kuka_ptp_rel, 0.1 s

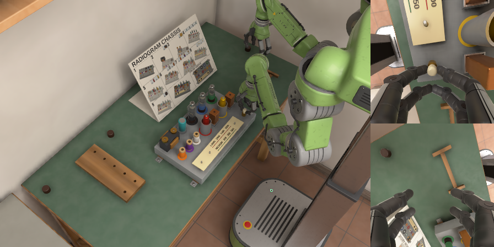R joints 10 -19 75 56 121 147 -47, 475 -267 183, 0 0 -100, -92 38 0, 64, tips 19 -40 146, 18 40 146, -18 40 146, -18 -40 147. L joints -40 -20 48 79 128 138 -22, 356 -31 93, 0 0 -100, 99 -17 0, 11, tips 18 13 147, 18 -14 147, -18 -5 143, -18 6 143. Torso joints 829. Base. Camera -32 921 1341, 35 -47 -81, -79 -61 1

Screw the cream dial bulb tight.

R: GRIP(63.9)
L: PTP_REL {A1 -0.19, A2 -1.71, A3 2.01, A4 -0.77, A5 0.45, A6 -0.71, A7 -11.05}
L: GRIP(0.0)
L: SET_thumb({thumb_x -0.1, thumb_y 1.3, thumb_z 0.3})
L: SET_index({index_x 0.0, index_y -0.9, index_z 1.0})
L: SET_middle({middle_x 0.0, middle_y -1.0, middle_z 0.0})
